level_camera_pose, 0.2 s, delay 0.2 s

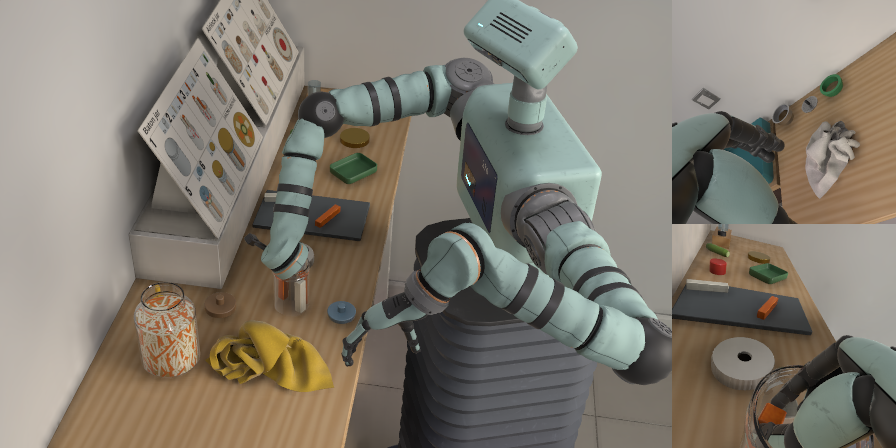R -92 1281 1493, -36 88 32, 65 -1 76, 7, tips 13 26 104, 13 53 105, 5 37 61. L 82 950 924, 0 100 0, 98 0 18, 81, tips 13 10 103, 18 -89 104, 3 -90 105. Base. Camera 1383, 1 61 79, 100 -2 0
R477820623464588532565499576007t500500500i500500500m500500500 L521737481500600500598500518081t500500500i500500500m500500500 B500500500

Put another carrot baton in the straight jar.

R477820623463588532565499576010t500498500i500502500
